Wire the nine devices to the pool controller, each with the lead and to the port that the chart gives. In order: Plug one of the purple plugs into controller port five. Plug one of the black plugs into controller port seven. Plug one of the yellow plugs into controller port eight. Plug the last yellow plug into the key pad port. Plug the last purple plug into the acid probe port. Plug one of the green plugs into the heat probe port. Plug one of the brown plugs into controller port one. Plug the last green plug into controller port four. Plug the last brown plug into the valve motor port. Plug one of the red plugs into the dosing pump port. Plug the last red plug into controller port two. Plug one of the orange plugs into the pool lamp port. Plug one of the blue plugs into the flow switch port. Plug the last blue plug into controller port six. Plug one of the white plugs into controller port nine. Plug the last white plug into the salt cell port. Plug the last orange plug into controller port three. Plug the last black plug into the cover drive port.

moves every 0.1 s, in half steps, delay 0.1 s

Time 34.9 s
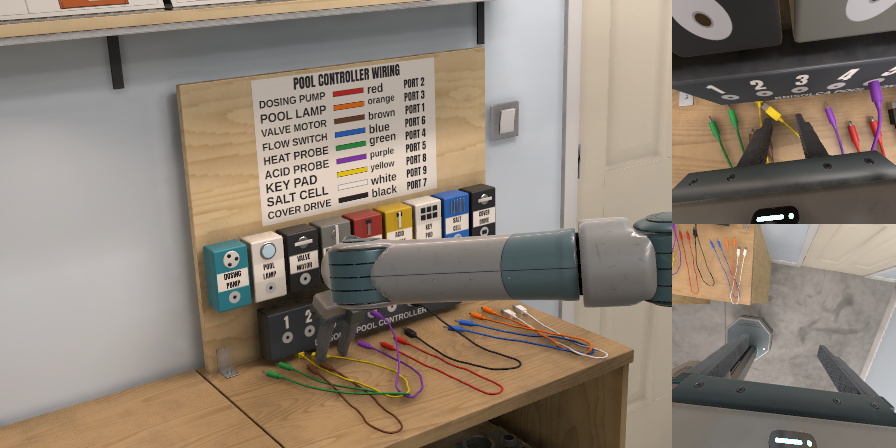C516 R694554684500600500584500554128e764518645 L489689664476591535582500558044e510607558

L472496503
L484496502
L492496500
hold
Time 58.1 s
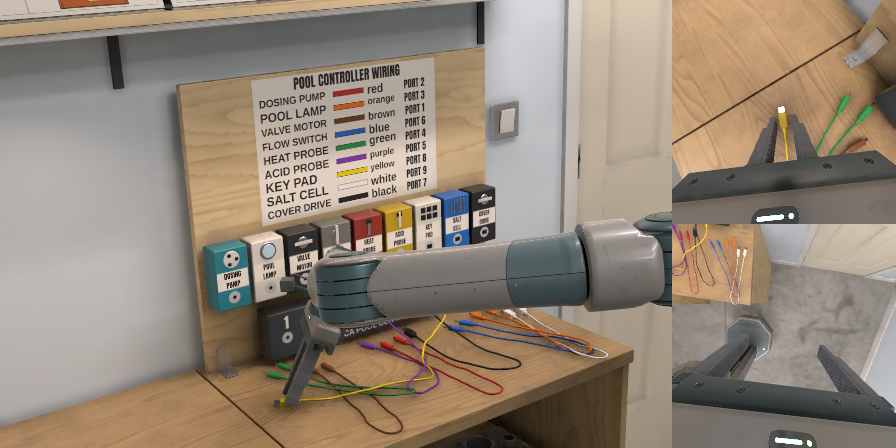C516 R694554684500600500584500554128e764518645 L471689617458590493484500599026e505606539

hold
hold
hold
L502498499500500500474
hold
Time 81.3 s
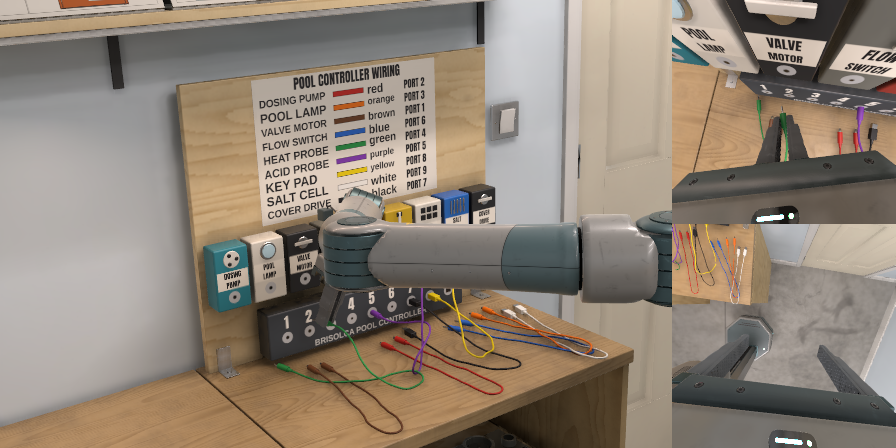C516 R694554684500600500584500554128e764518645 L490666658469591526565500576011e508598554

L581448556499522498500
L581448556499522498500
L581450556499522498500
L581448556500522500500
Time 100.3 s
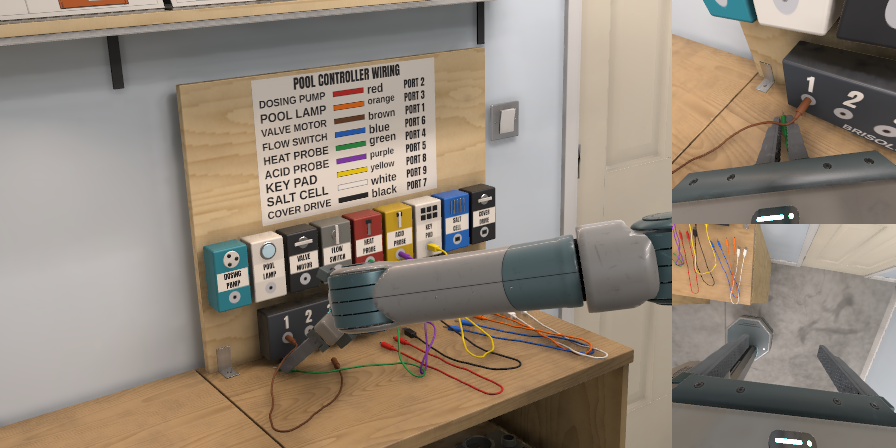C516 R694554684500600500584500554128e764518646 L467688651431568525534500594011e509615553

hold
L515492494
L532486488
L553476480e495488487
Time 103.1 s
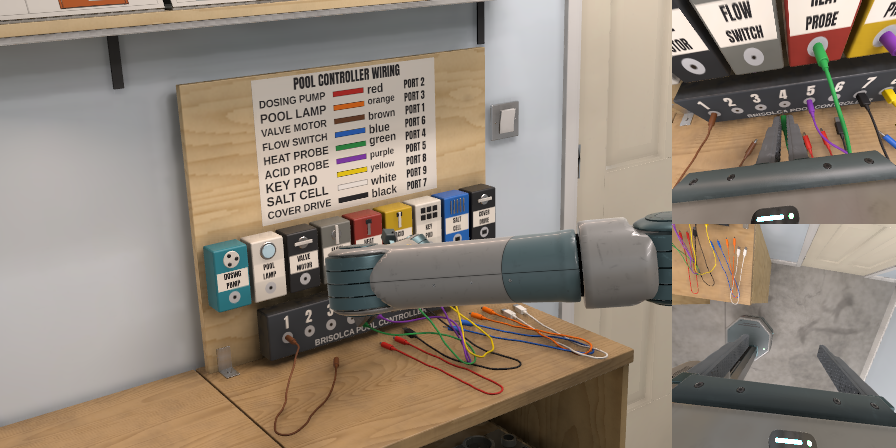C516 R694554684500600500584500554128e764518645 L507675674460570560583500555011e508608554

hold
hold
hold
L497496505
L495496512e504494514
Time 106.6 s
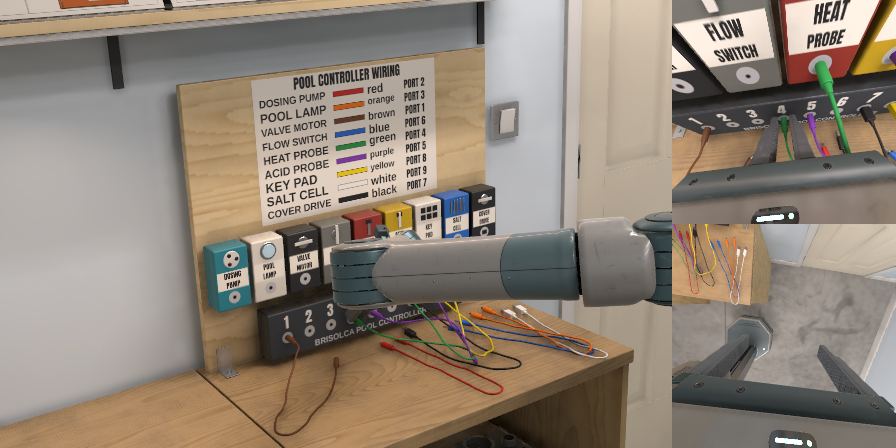C516 R694554684500600500584500554128e764518645 L505672679461569560584500555021e509606557

L541410434
L540408430498502499500
L537410426498504499500
L518432425495512497500
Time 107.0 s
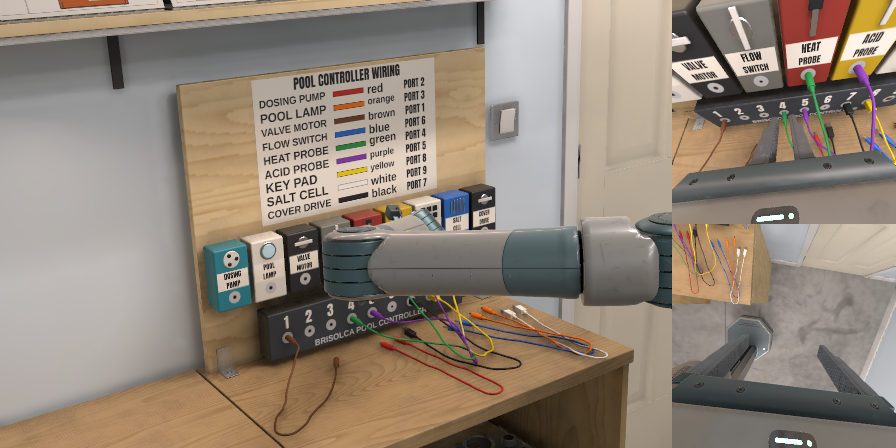C516 R694554684500600500584500554128e763518645 L510660671461569561584500555021e507600551

L493470423491526496500
Re497498503 L466506426488538495500e487480396
L448532429486544493500
L439540433486546493500
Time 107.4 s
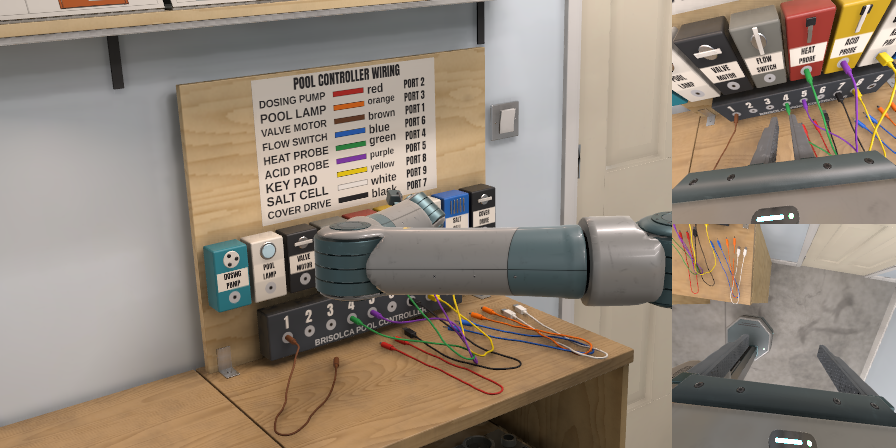C516 R694554684500600500584500554128e763518645 L510654658471573562591501542021e504594533

L438544436486546493500
L436546438486546495500
L437546440487548497500
L446548450487542499500
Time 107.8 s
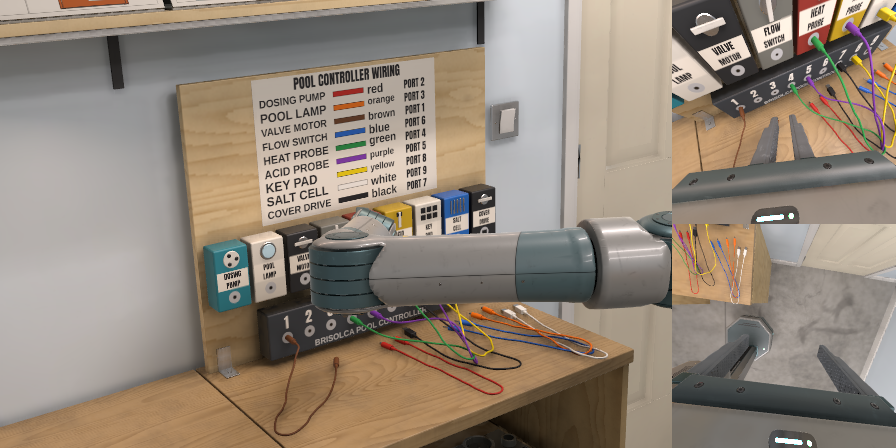C516 R694554684500600500584500554128e763518645 L500661648489579561598500519021e504595522

L459546469492532500500
L476538488494520500500
L489524497
hold
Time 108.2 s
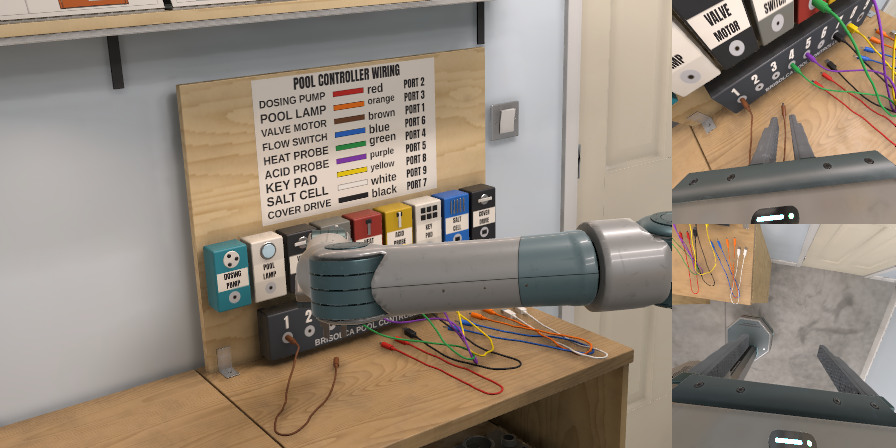C516 R694554684500600500584500554128e763518645 L493668643499581558600499502021e504596521

hold
hold
hold
L502514508502502501500
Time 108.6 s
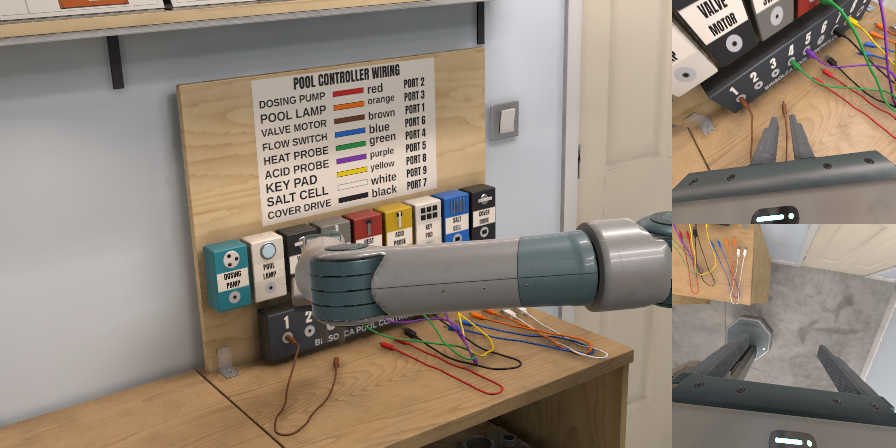C516 R694554684500600500584500554128e763518645 L493669643500582557600500500021e504597521

L501530518504502501500e500512523
L501554535506502500500e500520539
L501564545
L503566545504500501500
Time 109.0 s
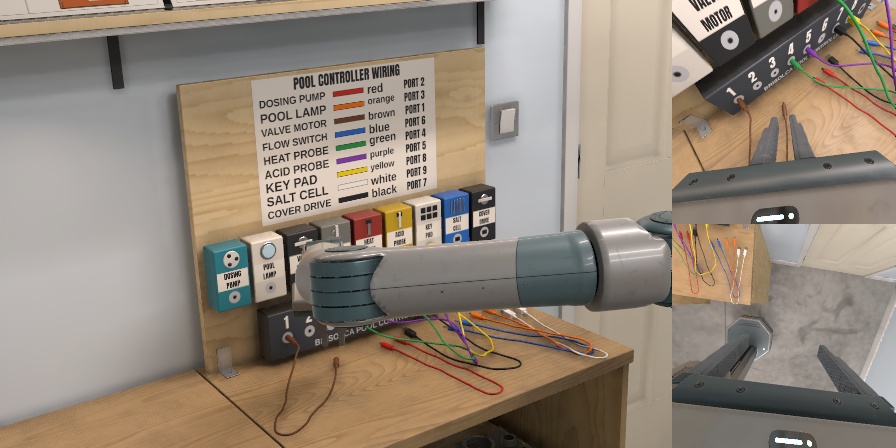C516 R694554684500600500584500554128e763518645 L493675646501581559600500499021e504599526

L502554539
L502534524
hold
hold
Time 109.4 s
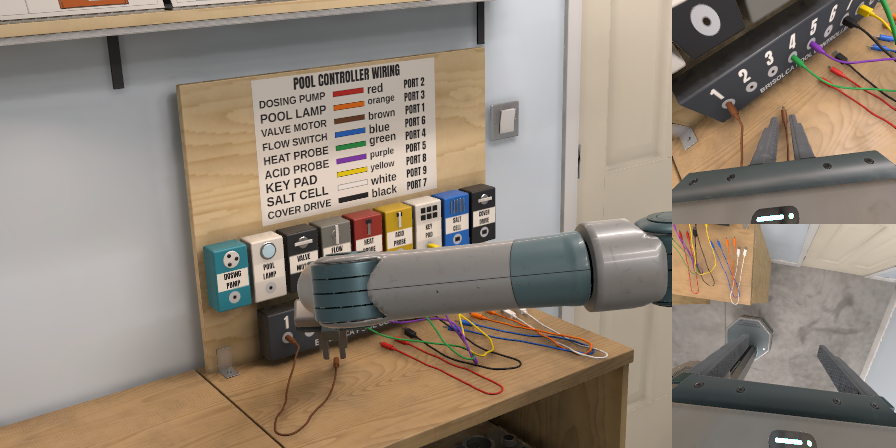C516 R694554684500600500584500554128e763518645 L493683652500580560600500499021e505603531

hold
hold
hold
L503510510
L503522518
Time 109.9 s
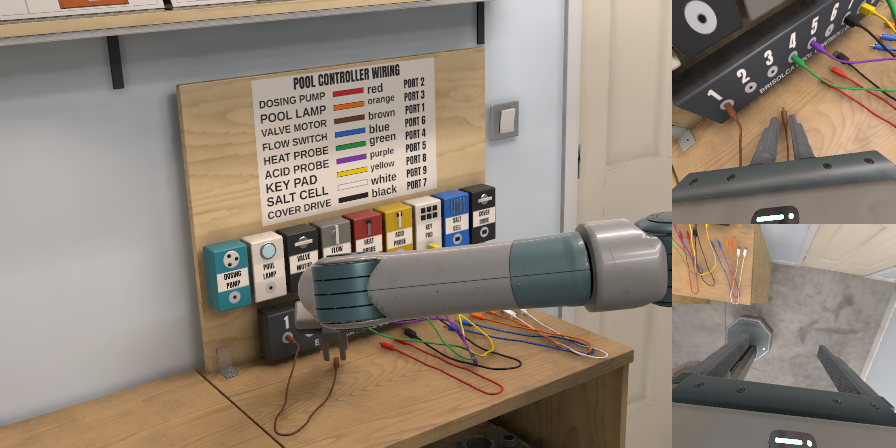C516 R694554684500600500584500554128e763518645 L493684652500580560600500499021e505603532

L504528522
L501526520
L504516514
hold
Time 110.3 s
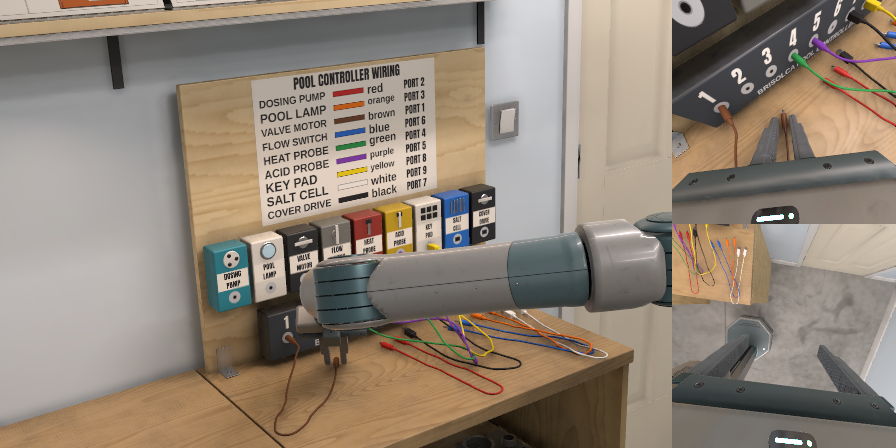C516 R694554684500600500584500554128e763518645 L493688656500580560600500499021e505606536

hold
hold
hold
L502498499500498500479
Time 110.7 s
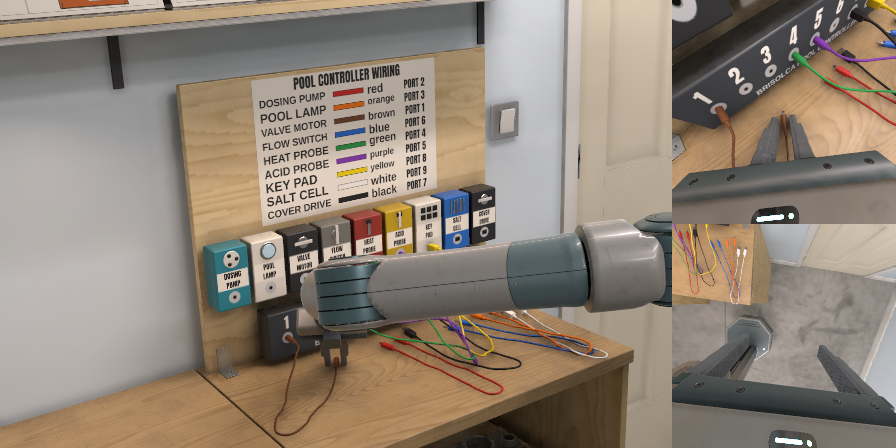C516 R694554684500600500584500554128e763518645 L493689656500580560600500500021e505606536

hold
hold
hold
L500490494
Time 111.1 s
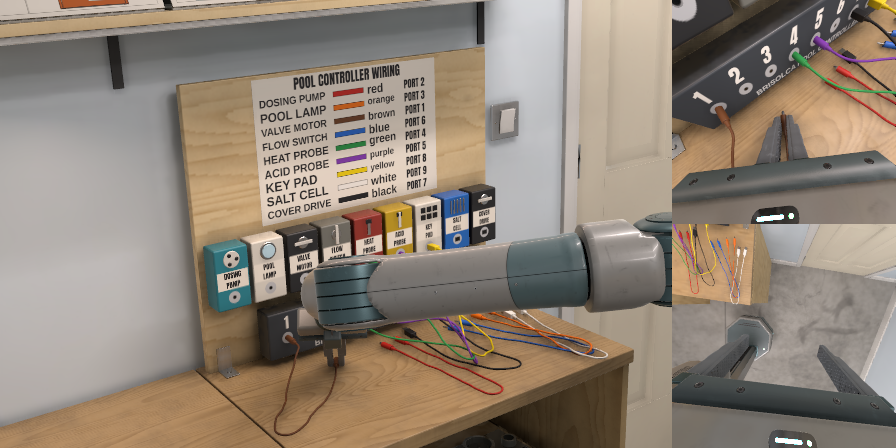C516 R694554684500600500584500554128e763518645 L493689656500580560600500500010e505606536

L500478484
L499454471
L498430461500494500500
L495410466500486500500e495456458
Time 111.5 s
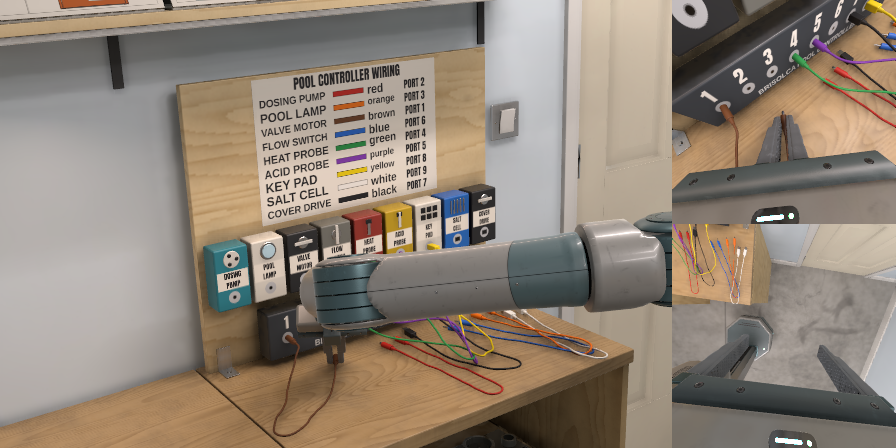C516 R694554684500600500584500554128e763518645 L493684653499580560600500501010e505603532

L490396484500472500500e496448478
L485392506498460501500e499446504
L481394522498452501500e501448527
L479394530498450501500
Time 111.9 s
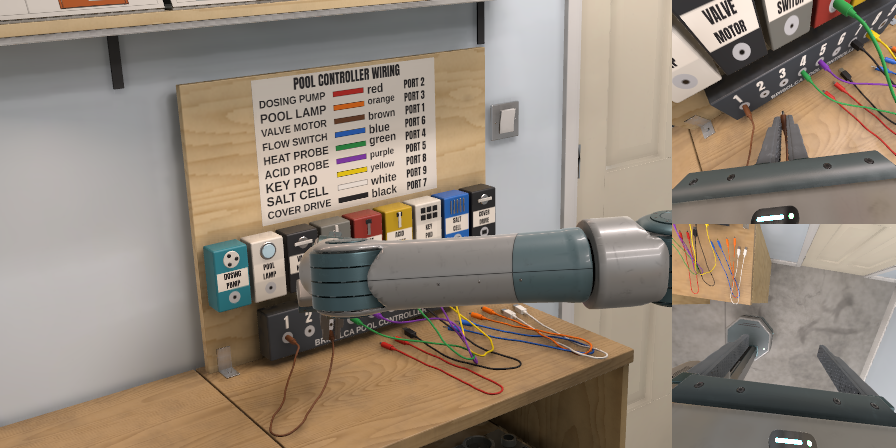C516 R694554684500600500584500554128e764518645 L491670652491580559599500516010e504597529

L479396532498448501500
L479400532498450501500
L478410535500452500500
L478432535500462500500
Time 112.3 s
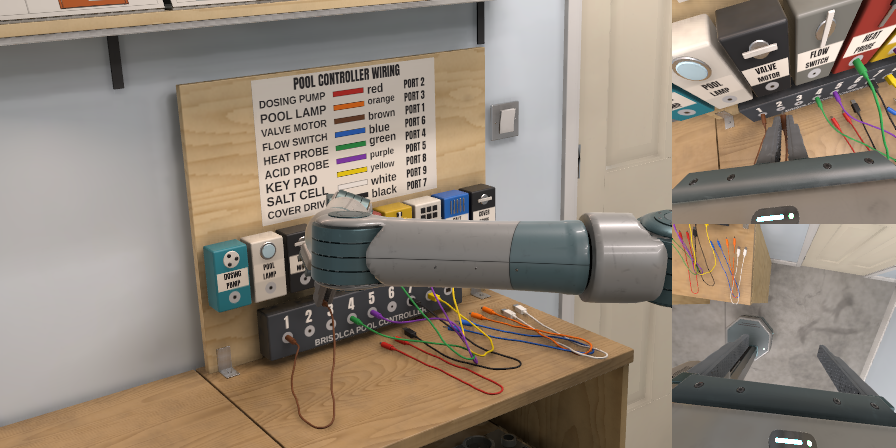C516 R694554684500600500584500554128e763518645 L488654657475581553591500542010e505590535

L479460532
L484484525
L491496515500496500500
hold
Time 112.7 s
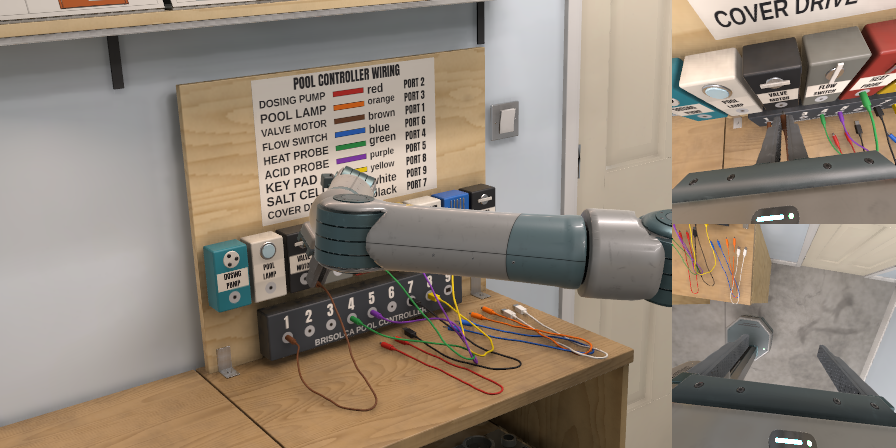C516 R694554684500600500584500554128e763518645 L484648662468581549584500554010e506586544

L500498500
hold
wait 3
L497498505498500499500
L494498510
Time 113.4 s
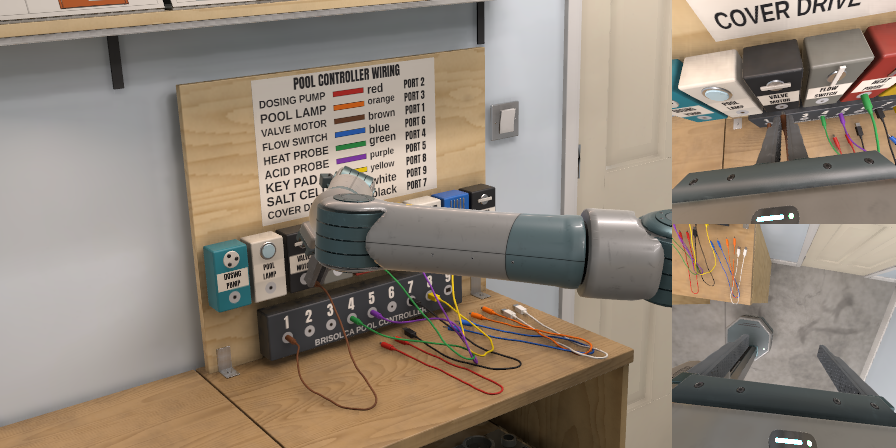C516 R694554684500600500584500554128e764518645 L484648662468581549584500554010e506586544

L490496517
L489498520498500499500
L487498520
L487498520e507496525
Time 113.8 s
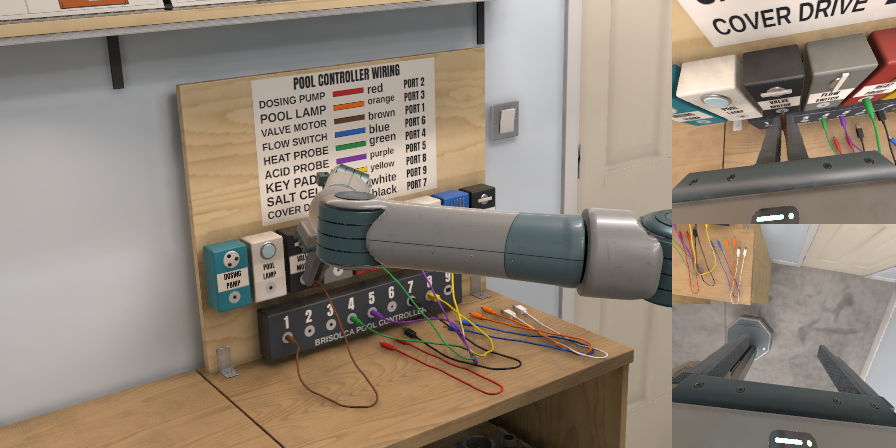C516 R694554684500600500584500554128e764518645 L482648664469582548584500554010e507586547

L485498522
L484498525
hold
hold
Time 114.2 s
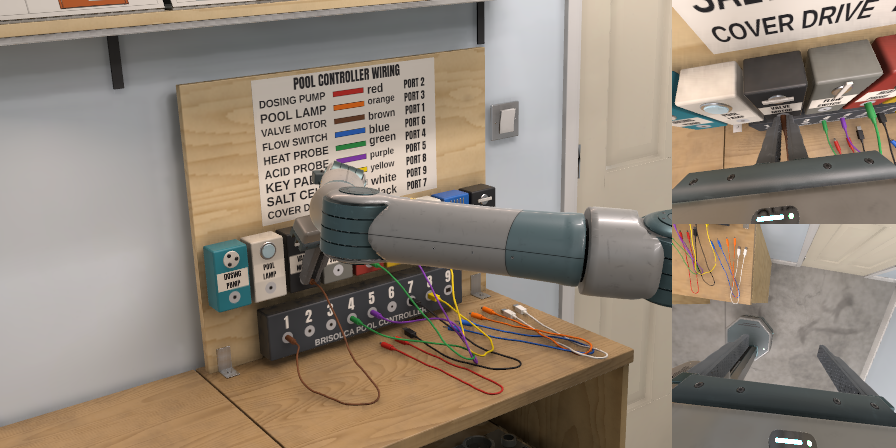C516 R694554684500600500584500554128e763518646 L481648666470584546584500554010e508585551

L494496510
L497496503
L499496502
hold
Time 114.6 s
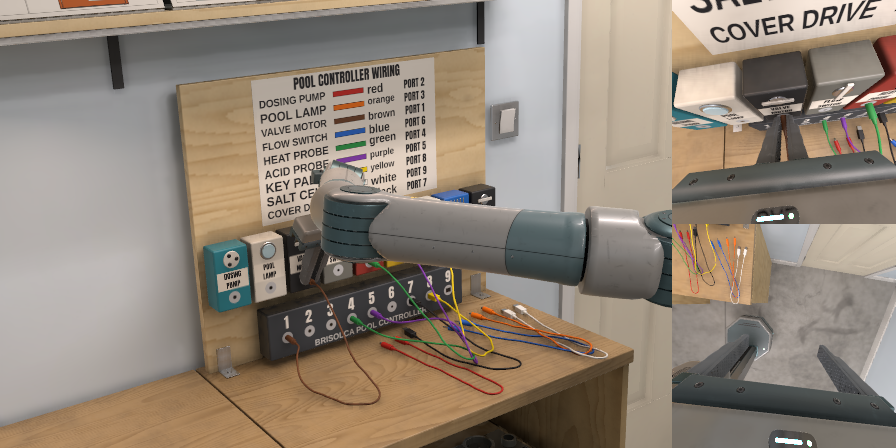C516 R694554684500600500584500554128e763518646 L481648666470584546584500554010e507585550

hold
hold
L501496504504502501510
L502494501
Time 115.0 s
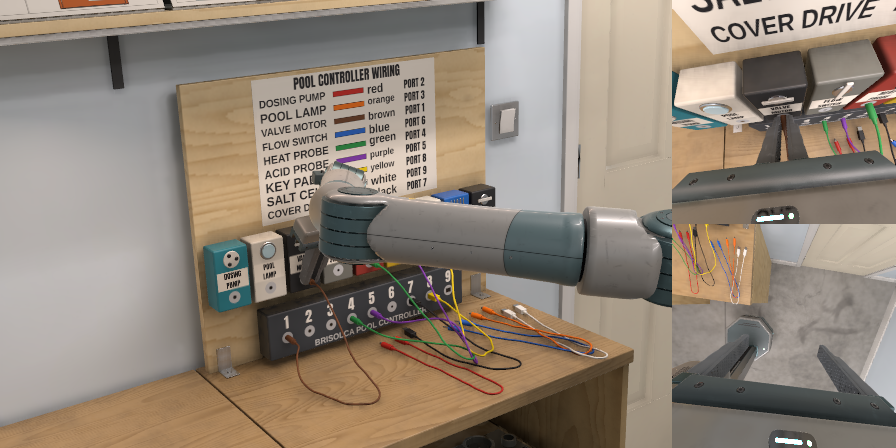C516 R694554684500600500584500554128e763518646 L481648666470583547584500554010e507585550

L506480492
L517468477
L540470463503504503500
L563490455505510505500
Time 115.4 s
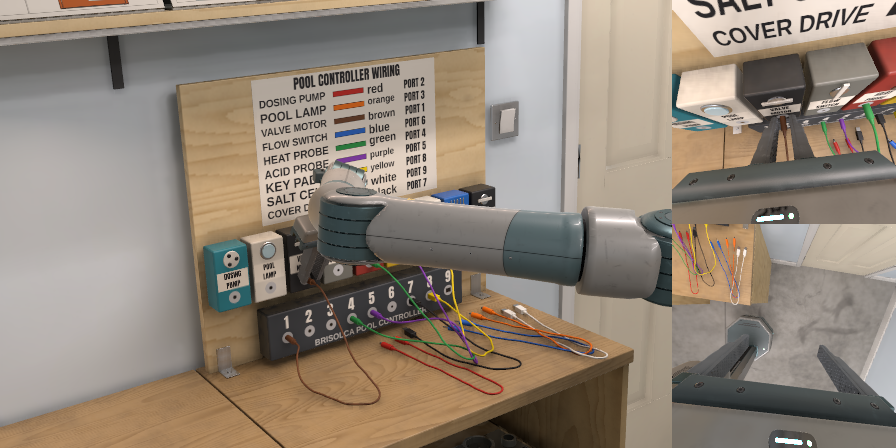C516 R694554684500600500585500553128e764518645 L482646666470582548584500553020e507585548

L582526456510516506500e489516443
L589556462512520505480
L593576468512522505500
L596584471514524505500
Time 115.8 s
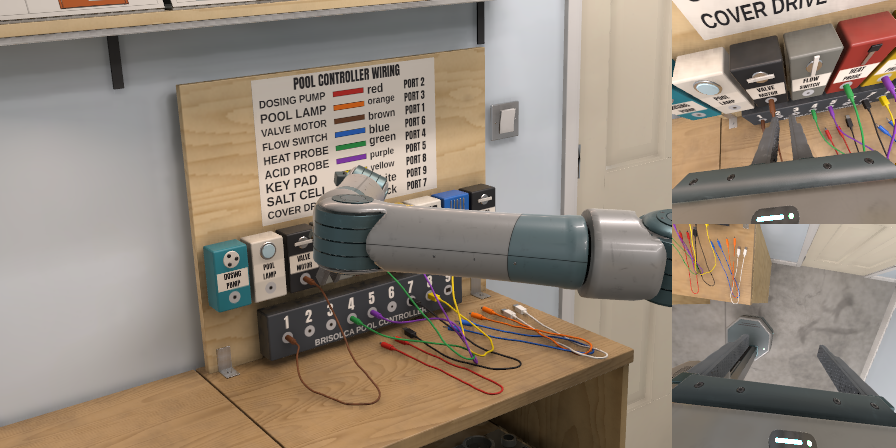C516 R694554684500600500584500554128e764518645 L494649659471579554588500547000e505588537

L598584471514524505500
L595584469514524505500
L587586475513522503500e500556477
L572590483511518503500e501556489
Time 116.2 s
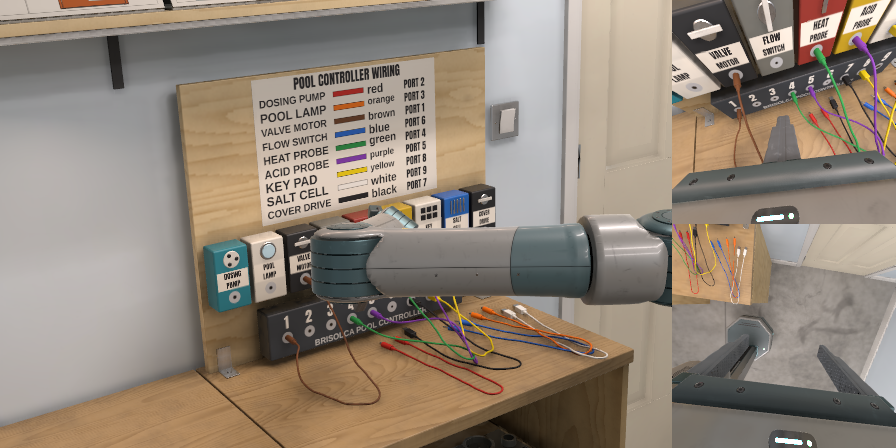C516 R694554684500600500584500554128e764518646 L507661655475574562593500537000e504595532

L548592500e503552510
L526592514504508501500e505550526
L514578531
L511564541
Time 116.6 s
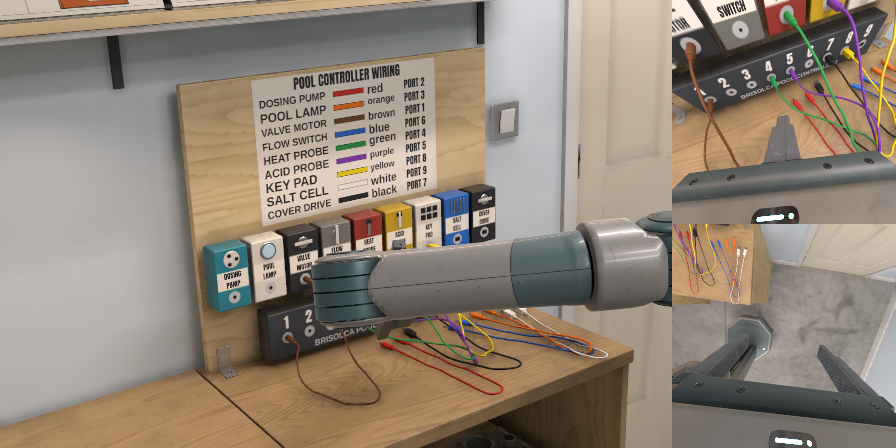C516 R694554684500600500584500554128e763518645 L516676654479571567596500529000e505603532

L513542548
L516524554
L516510556
L516502556500500500530
